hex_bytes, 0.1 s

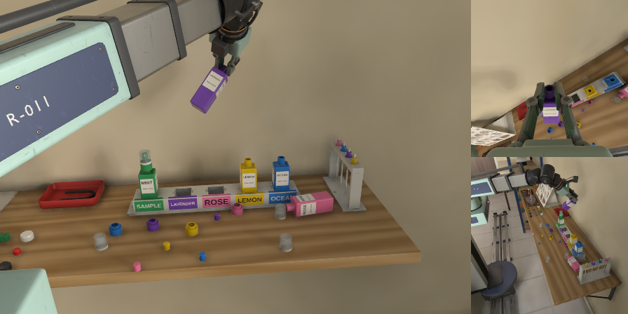R -29 170 915, -14 69 71, 83 47 -31, 18. Camera 530, -1 40 92, 100 3 0

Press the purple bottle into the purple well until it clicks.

7267378158398F06CCFFF
